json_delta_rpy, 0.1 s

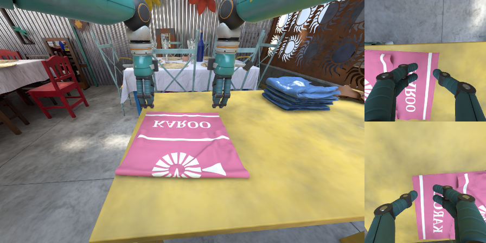R 586 -120 874, 1 1 -100, -100 1 -1, 30, tips 0 -24 145, 12 23 146, -12 23 147. L 594 116 869, -1 0 -100, 100 -1 -1, 30, tips 0 24 146, 12 -23 147, -12 -23 147. Base. Head 0 35. Camera 196 0 1058, 82 0 -57, 0 -100 0

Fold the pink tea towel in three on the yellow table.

{"right": {"position": {"x": 0.9, "y": -0.6, "z": -3.4}}, "left": {"position": {"x": 0.8, "y": 0.4, "z": -3.5}}}
